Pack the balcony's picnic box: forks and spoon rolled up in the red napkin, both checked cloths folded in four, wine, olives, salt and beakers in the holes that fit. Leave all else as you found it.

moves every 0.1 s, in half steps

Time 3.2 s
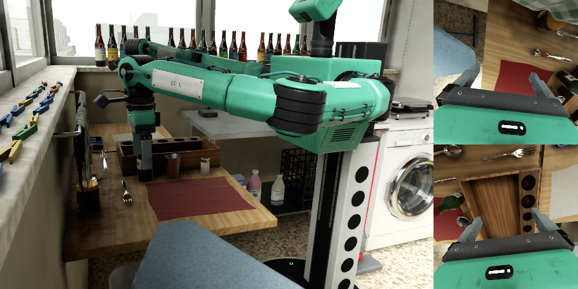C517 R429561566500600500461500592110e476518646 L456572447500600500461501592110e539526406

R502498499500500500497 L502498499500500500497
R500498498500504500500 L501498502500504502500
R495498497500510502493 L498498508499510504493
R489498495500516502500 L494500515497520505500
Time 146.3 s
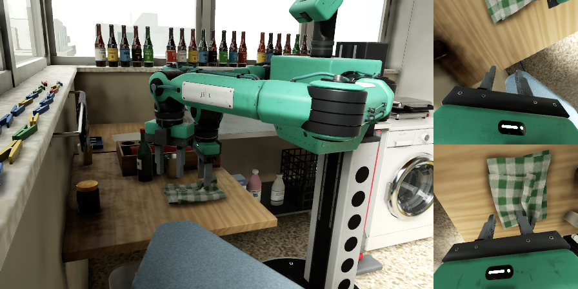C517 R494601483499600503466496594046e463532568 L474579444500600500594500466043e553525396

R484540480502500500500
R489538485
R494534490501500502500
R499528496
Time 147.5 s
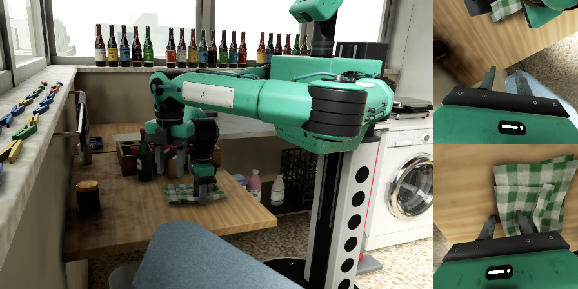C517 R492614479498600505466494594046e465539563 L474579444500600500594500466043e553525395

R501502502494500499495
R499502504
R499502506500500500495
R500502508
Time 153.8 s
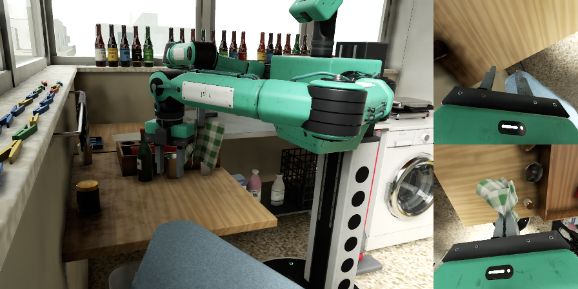C517 R490562508500600500466500594003e462511597 L474579444500600500594500466043e553525396

hold
R502498500
hold
hold
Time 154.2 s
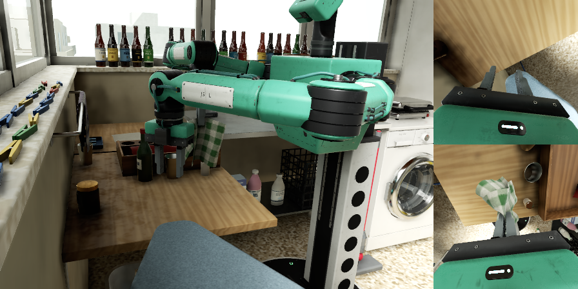C517 R490562508500600500466500594003e462511597 L474579444500600500594500466043e553525396

hold
hold
hold
hold
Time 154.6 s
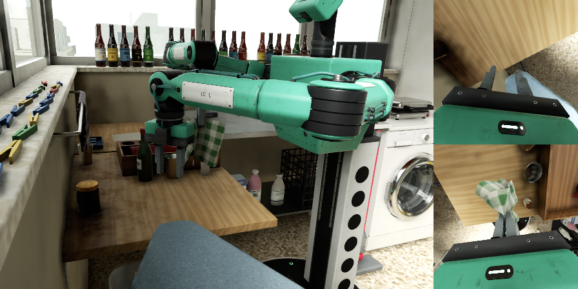C517 R490562508500600500466500594003e462511597 L474579444500600500594500466043e553525396

hold
hold
hold
hold
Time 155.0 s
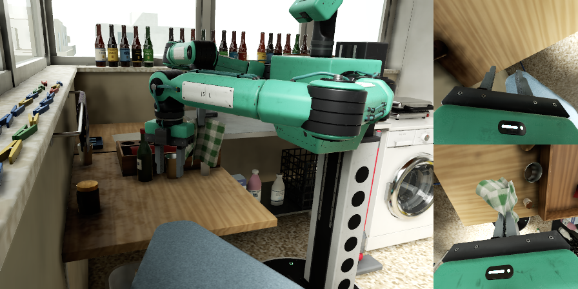C517 R490562508500600500466500594003e462511597 L474579444500600500594500466043e553525396

hold
hold
hold
hold
hold
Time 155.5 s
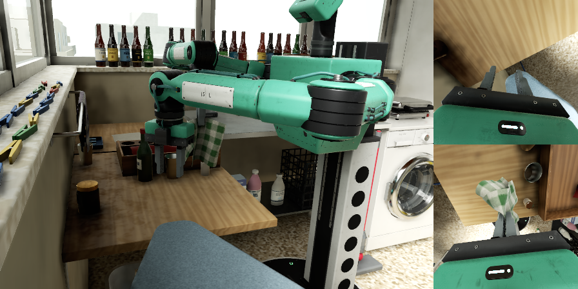C517 R490562508500600500466500594003e462511597 L474579444500600500594500466043e553525396

hold
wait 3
R504498491 L511492488500494500500
R507498477 L522486474500484500500
R511498460 L536480459500474502500
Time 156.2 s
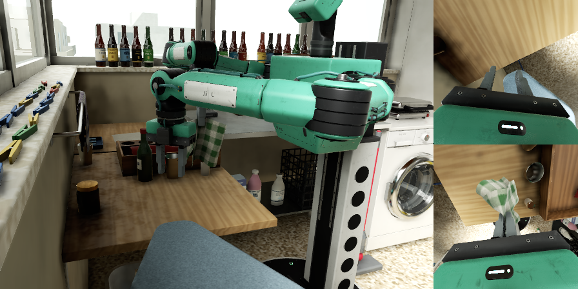C517 R491562506500600500466500594003e462510594 L476578442501600500596499471043e556525394

R514498450 L547478449500468500500
R515498446 L551478446500466500500
R517498446 L551480450500464500500e555492474
R517498446 L549486458500464500500e552494477
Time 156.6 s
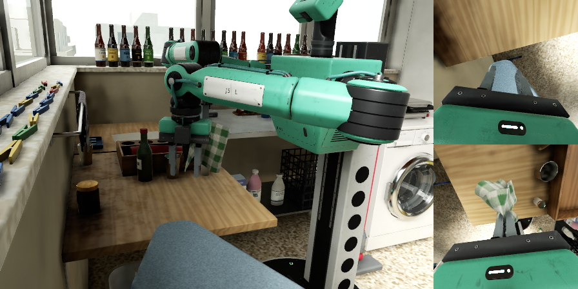C517 R493562495500600501466499594003e462510582 L485574431500600500600500495043e568523387

R514498448 L549490464500466500500e552498479
R513500445 L553494467500466500500e552502481
R515502446 L554496469500464500500e555500482
R517504444 L557498474500464498500
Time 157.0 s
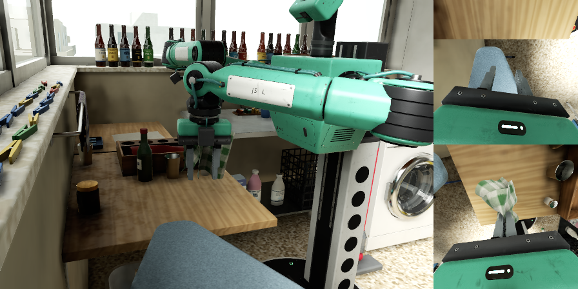C517 R496562483500600501466499594003e465510570 L496573423499600500598501520043e580523383

R517504444 L559498477500466498500
R515504444 L560498479500466500500
R515506446 L559498483500464500500
R513508452e517502453 L558498489500464500500
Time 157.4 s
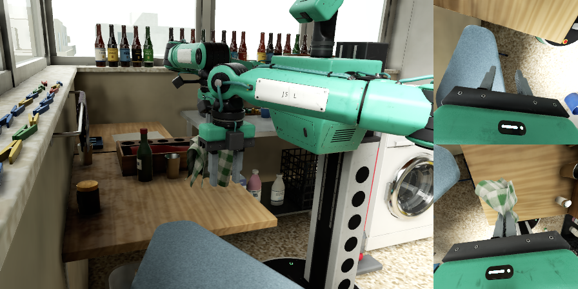C517 R499563471500600501466499594003e468511558 L508573418500600500589500545043e593524380

R512508458e515504460 L554498496500464500500
R510508465e514506464 L551498504500464500500
R509510471e514508468 L547498509500466498500
R505512477 L548502515500466498500
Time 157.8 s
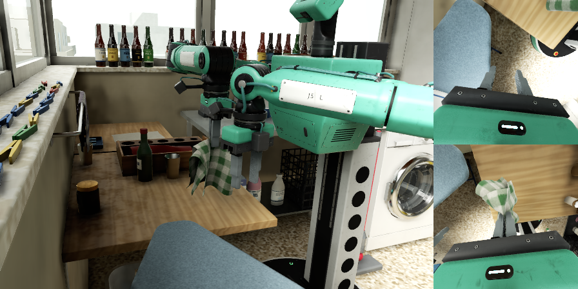C517 R501566463499600501466499594003e472511551 L519573418500600500575500566043e603525379

R507516479 L551506520500464500500
R506518481 L551508520500464500500
R506520485 L547506519500466500500
R504522491 L535506516500466498500
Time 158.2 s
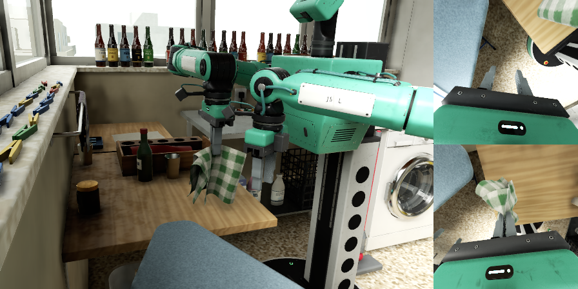C517 R502570458499600500466499594003e473513546 L529575421499600500556500583043e612526379

R501526496498500500500 L524504512500468498500
R499530506494500499500 L510500509500480500500
R496536518493500496500
R491540531493500496500 L501498502
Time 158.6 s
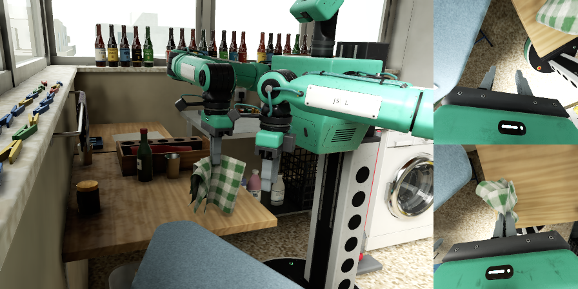C517 R502577458501600498466503594003e471518548 L532576423499600500542500591043e614527379

R488544536492500498500 L501498502
R487544540492500498500
R486542542493500496500
R486540542491500496500
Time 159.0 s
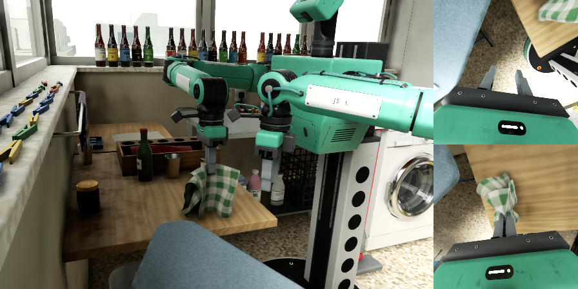C517 R499586466503600492466508594003e466524558 L532576423500600500542500591043e614527379

R487538540491500496500
R487536540490502498500
R486534542490502498500
R486532542490500498500
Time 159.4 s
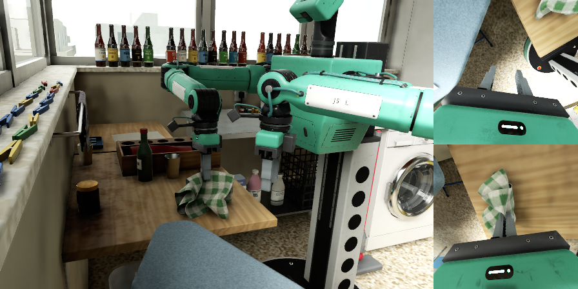C517 R496594474505599485467516593003e462530570 L532576423500600500542500591043e614527379

R486532542491500496500
R486530542491500496500
R486528542490500498500
R486524542490500498500
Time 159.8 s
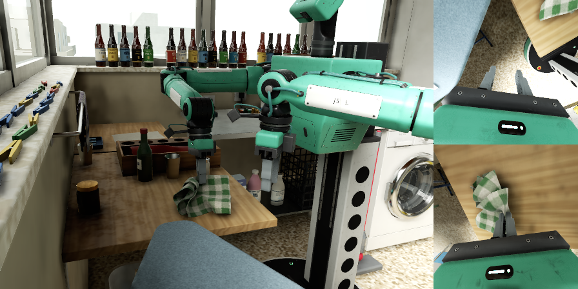C517 R493601482508597478467523592003e460535582 L532576423500600500542500591043e614527379

R487524540490500498500
R487522538493500496500e498516553
R488520536493500496500e499510547
R488518536e501512548 Le493498503
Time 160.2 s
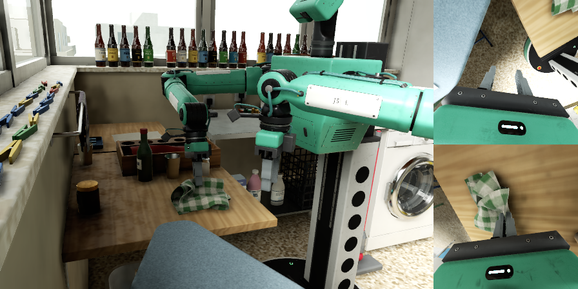C517 R490606490510596473468529590003e460539594 L532576423500600500542500591043e614527379

R488516534494500499500e502514544
R490512533494500499500e504514544
R490514533494500499500e505514540
R492508525
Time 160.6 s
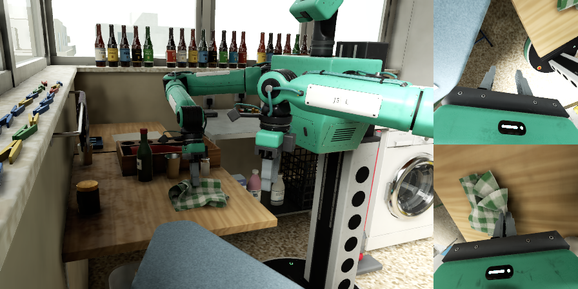C517 R488609497511594469468533589003e460541603 L532575423500600500542500591043e614526379

R496508518498500500500
R498500508
hold
R501498502
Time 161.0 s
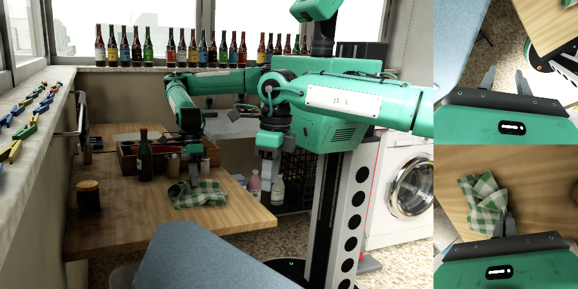C517 R487610499511594468468534589003e461542606 L532576423500600500542500591043e614526379

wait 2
R499502504
R499506506500500500515
R498504508502500500500
R499500512508500502519
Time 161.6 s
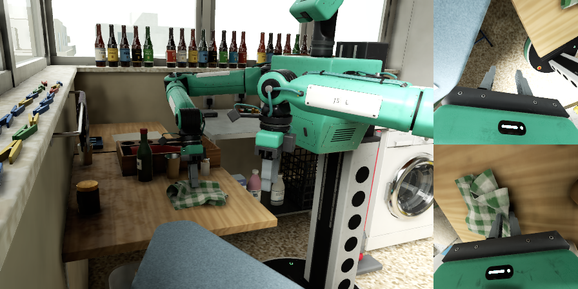C517 R487611499511594469468533589018e461542606 L532576423500600500542500591043e614526379

R496500518513500505500
R495500521519500508500
R494500527522500509500
R491498531523500507504
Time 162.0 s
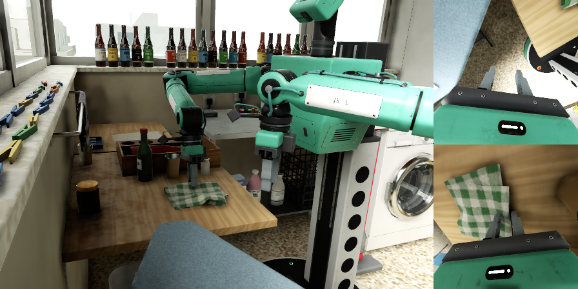C517 R486611503506598481467520592024e460539603 L532576423500600500542500591043e614526379

R491492529521500507500
R494486525519500506504
R496470516517500506500
R501454506513500505506
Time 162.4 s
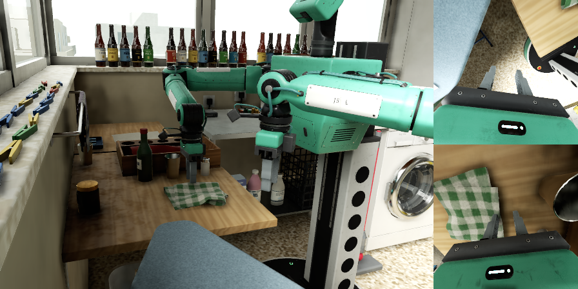C517 R484608508502600495466506594032e460534599 L532576423500600500542500591043e614526379

R505438495509500504500
R507434489508500502500
R502450490504506501500
R499474494500516500500
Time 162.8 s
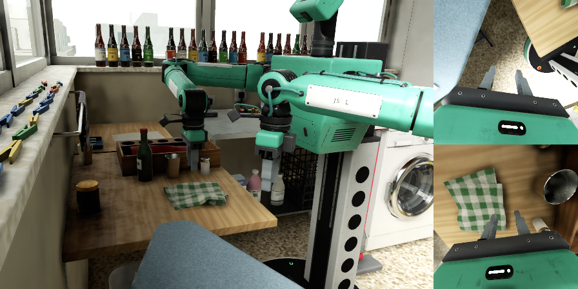C517 R484596506500600500467500595038e460527595 L532576423500600500542500591043e614526379

R495484497500526500500
R493482496500532500503e501484496
R493478494500534500500
R493478494500536500500
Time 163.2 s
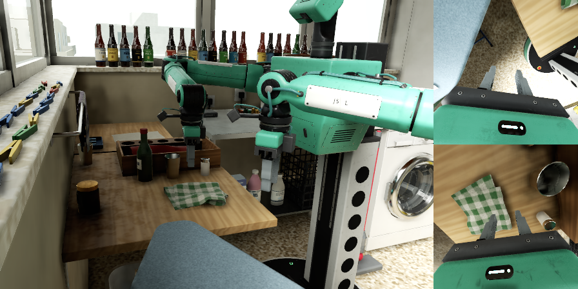C517 R483593505500600500488499599041e460524594 L532576423500600500542500591043e614527379

R491478494498536500500
R491480496498536500500
R491482496500536500500
R491484494500536500503
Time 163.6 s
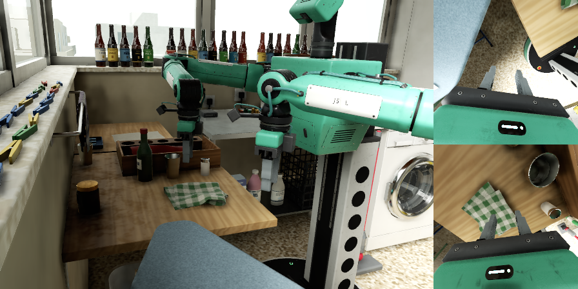C517 R481589503500600500515500599041e460522593 L532576423500600500542500591043e614527379

R489484493500534500500
R489486495500534500500
R489488495500536500500
R488488497500536500500
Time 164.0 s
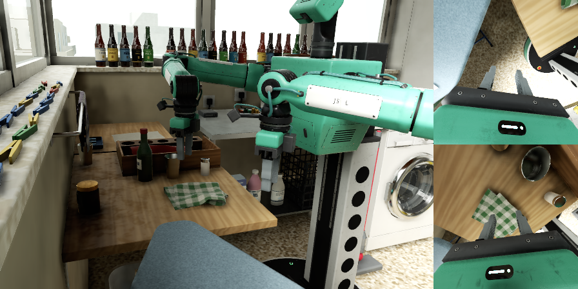C517 R478586501500600501539499592044e460521592 L532576423500600500542500591043e614527379

R488490497500536500500 L501498502500496500500
R488492497498536500500 L501498504500490500500
R488492497498536501500 L501500506500488500500
R486492497500536502500 L500500508500488500500
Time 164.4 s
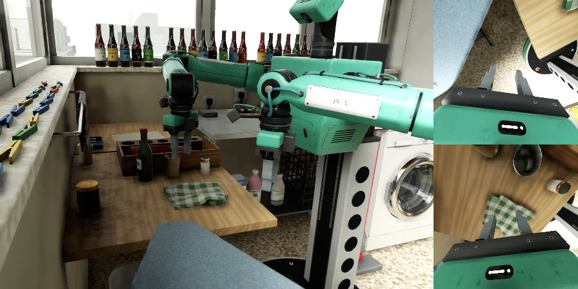C517 R475585500500600500562500578044e460520592 L532576423500600500537500593043e614527379

R486492497500534500500 L502500511500488500500e492494500
R486492497500536500500 L501502513500488500500e487492501
R484494496500536500500 L501502515500488500500
R486494497500536500500 L500504516500486500503
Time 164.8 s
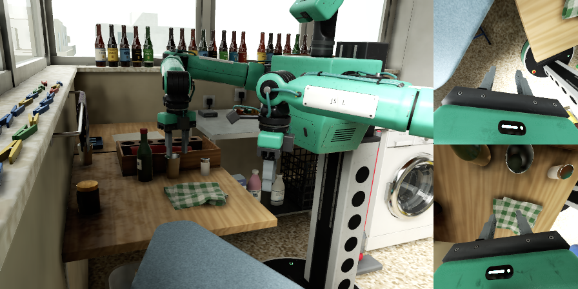C517 R472584499500600500580500559044e460519591 L532576425500600500529500596043e613526379

R486494497500534500500 L502504517500486500500
R484494496500534500500 L502504519500488500500
R484494496500536500500 L501504521500488500500
R484494496498536500500 L501506523500488500500
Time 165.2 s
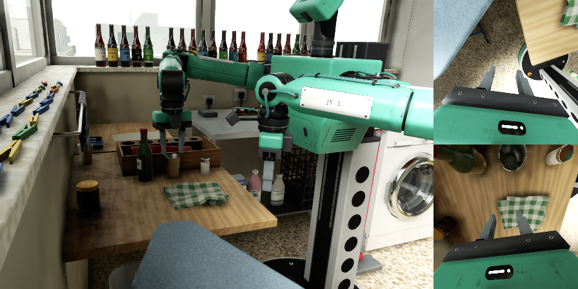C517 R469583498500600501593499537044e460518590 L532578428500600500520500598046e611526379

R484496496498536500500 L501506523500488500500
R484496496500536500500e501492494 L500506525500488500500
R482496496500536502500 L500506525500486500500
R482496496500534502503 L500508525500486500500
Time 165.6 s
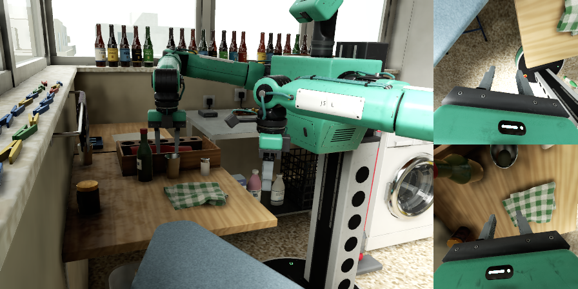C517 R465582496500600500599500511044e461517589 L532580433500600500510500599046e608526379

R482496496500534500500 L500508525500488500500
R482496496500534500500 L500508527500488500500
R486498499500530500500 L501506523500490500500
R490498500500522500500 L500502516500492500500
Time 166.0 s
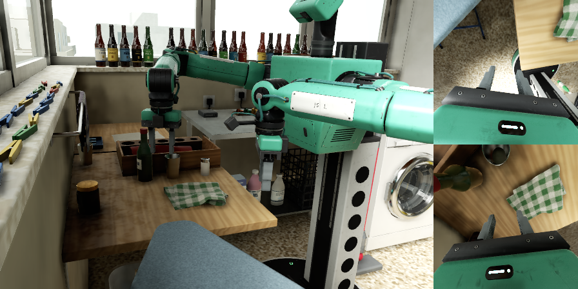C517 R461582495500600500599500487047e461516588 L532582437500600500502500600046e604527379

R496498501 L500500510
hold
hold
hold
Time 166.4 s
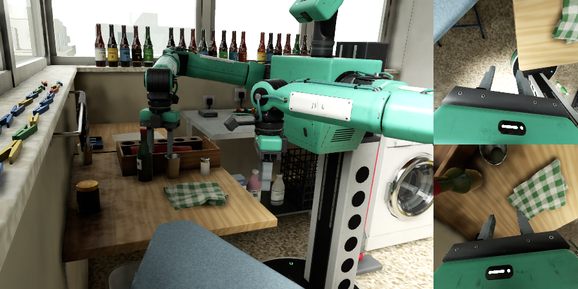C517 R461582495500600501599500483047e461516587 L532582438500600500500500600046e603527379

R503502503500508500500 L495502523500498500500
R507506504500516500500 L487506546500494500500
R509514506498524500500 L475512572500490500500e413494513
R511518507498532500500 L468516587500486500503e393492520
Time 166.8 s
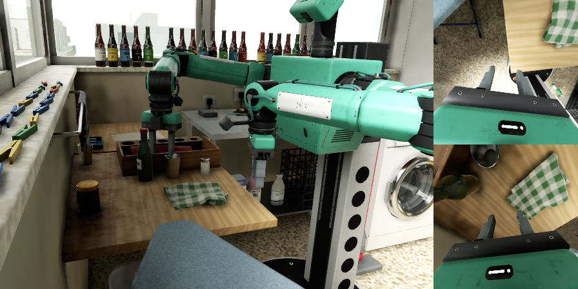C517 R462584495501600500595499470047e461517588 L528584449500600500495500600046e593526380

R511520507500536500500 L466518593500484500500
R513520505500536500500 L467520591500484500500
R516522504500534500500 L470522585500484500500
R513520505500534500500 L470522583500486500500
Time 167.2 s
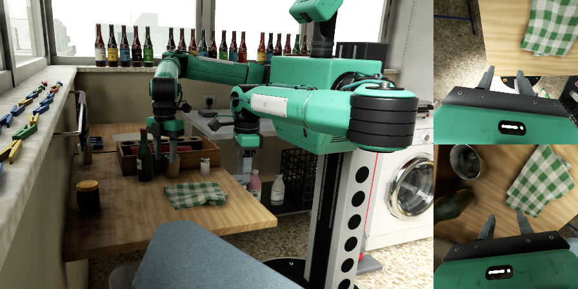C517 R464588496501600500586500449047e460519588 L522588465501600500484500599049e570527386

R513522505500536500500e499504496 L469522579500486502500
R513522505500536502500 L470522575501486502500
R515524506500532502500 L471522571502488500500
R515524506498530500497 L474524568500490500500
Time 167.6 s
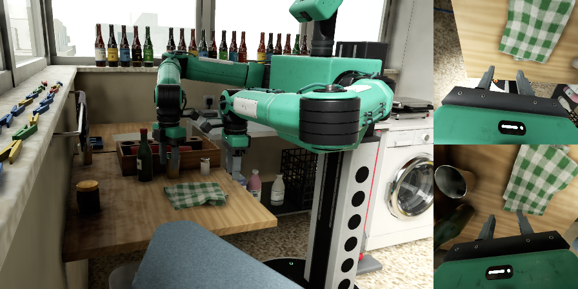C517 R467594497500600500569500428047e460520588 L514594482501600500474500597049e552529396

R515526506499530498500 L471526563498492500500
R513526505499528498500 L471526561498494500500
R516528504498528500500 L472528557498496500500e443512552
R516526504498528500500e500514500 L473528555498496501500e451514552
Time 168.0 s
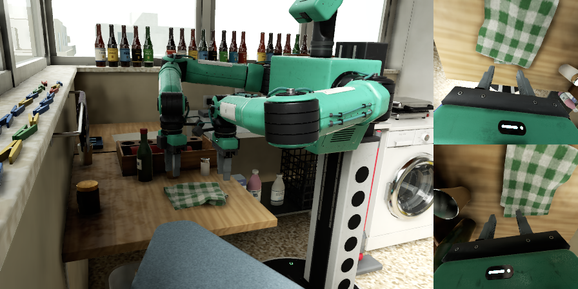C517 R470600498501600499552498415044e460523588 L508600495501600498470502595049e538533407

R516528504498528500500e498512500 L472528551500494502500e457522545
R514526503498526500500 L473526547500494500500e463522543
R514526503498522500500 L479524536500496500500e471520538
R510518502498516500500 L484516525500496500500e479510528
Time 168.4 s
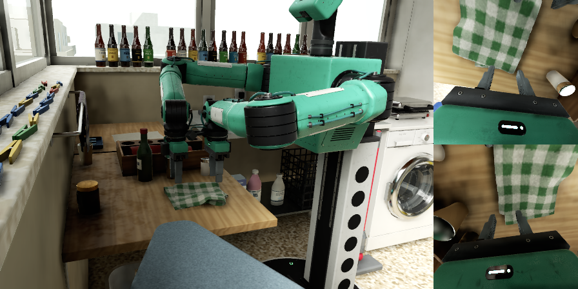C517 R472606498501600497536497407044e460525588 L503606503501600497466503594049e530536417

L493508513500498500500e491508512
R504500501500502500500 L499500504
hold
hold
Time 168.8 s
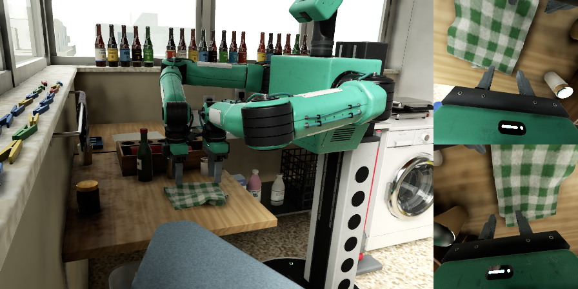C517 R473606498501600497534497406044e460526589 L502606504501600497466503594049e529537418

hold
hold
hold
L502498499
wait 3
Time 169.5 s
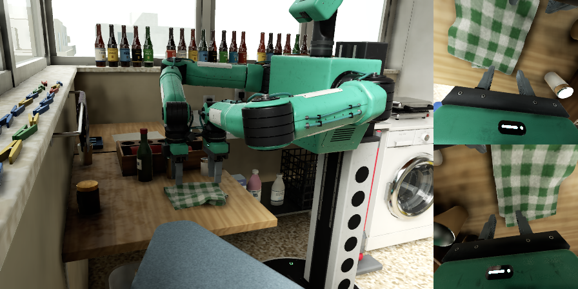C517 R473606498501600497535497406044e460526589 L502606504501600497466503594049e529537418

R502514500 L502516500
R502528500 L502530500
R502534500 L502534500
R500526500 L500524500
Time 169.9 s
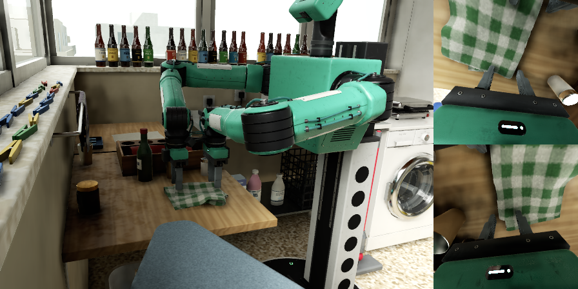C517 R473611498502600497535497406044e460529588 L502611504501600497466503594049e529540418

R502516500 L502516500
R502510500 L502510500
hold
R502504500500502500494 L502504500500500500496
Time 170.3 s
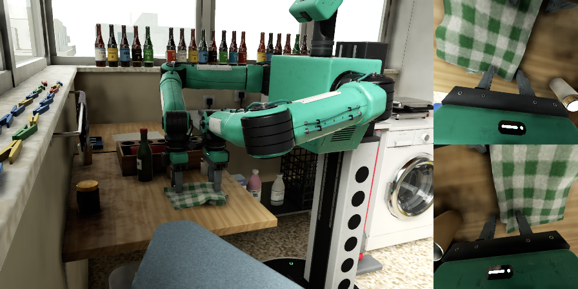C517 R473613498501600497535497406044e460530588 L502613504501600497466503594049e529542419

R502504499 L502504499
R505504497500500500495 L503504495500500500495
R505504495500500500495 L504504493
R503502495500500500495 L504504493500500500495
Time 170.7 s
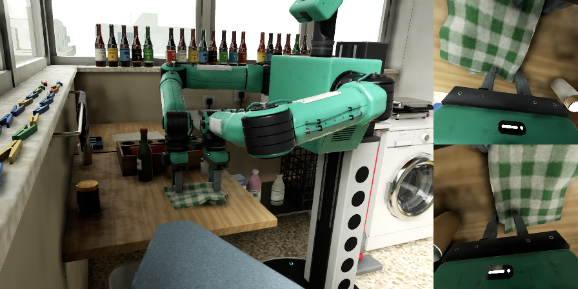C517 R473613498501600496534496406032e460530587 L502613503501600497466504594040e529542418

R503502495500500500495 L504504493
R505504495500500500495 L504504493500500500495
R505504495500500500495 L504502491
R505502495500500500495 L506504491500500498495
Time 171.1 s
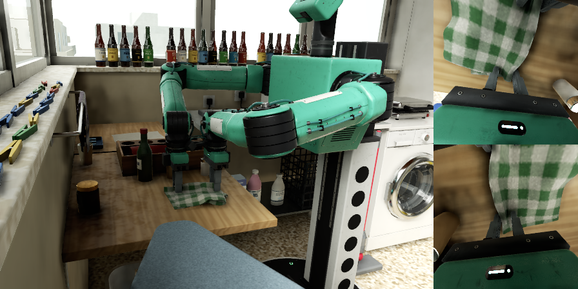C517 R473613496501600495534495406023e460531587 L503613502501600496466504594030e530541417

R505502495500500500495 L506504493
R503504495500500500495 L506502493498500500495
R503504495500500500495 L506502493
R503502495500500500495 L506504493500500500495
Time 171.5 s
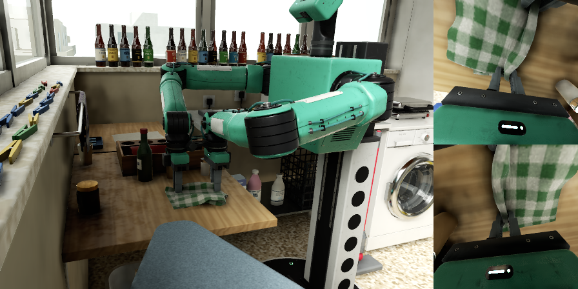C517 R474613495502600495534495406014e460531586 L503613501501600495466505594020e531541416

R503502495500500500496 L506502493
R506504493500500498496 L506502491499500498495
R506504493 L504502491
R505502495500500500497 L504504493498500500497
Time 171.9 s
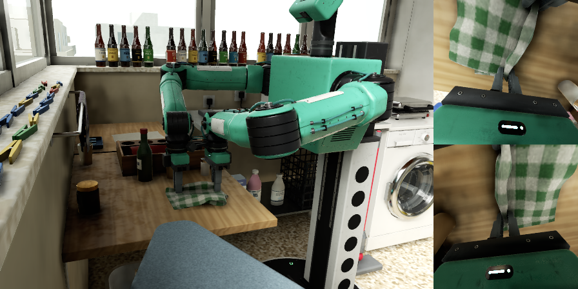C517 R474613494502600495534495406011e460531585 L504613499502600495466505594012e531541415

R503504497498500500497 L503504495500500500500
R502504499498500500497 L505502497500500500497
R502502500500500500497
R502504500502500500497 L502504499
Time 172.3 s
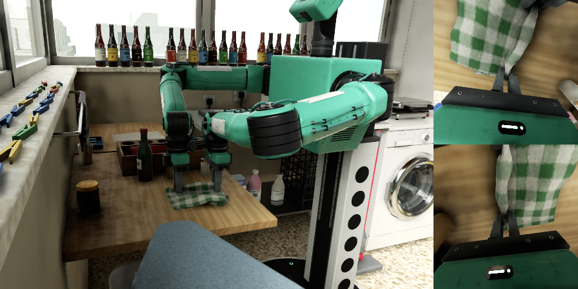C517 R474613494502600494534494406011e460531585 L504613499501600495466505594010e532541415

R502504499500500500497
R502502500500500500497 L502504499500500498497
R502504500500500500497
R502504500500500500504
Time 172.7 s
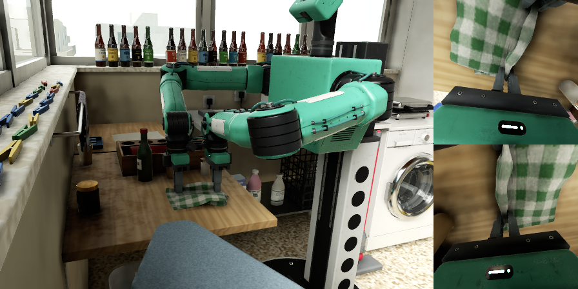C517 R474613494503600495534494406011e460531585 L504613499502600495466505594009e532541415

hold
hold
R502498500 L503498497
R502492499 L503492497
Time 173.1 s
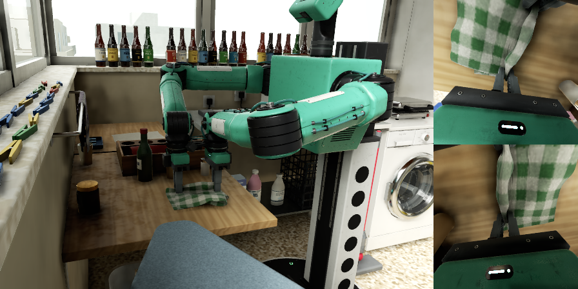C517 R474613494503600495534494406011e460531585 L504613498502600495466505594008e532541415

R503482497 L503482497
R503470497 L504472499500500500497e501480496
R505458497501500502500 L504462501e501476494
R507452497 L506454501e501474496
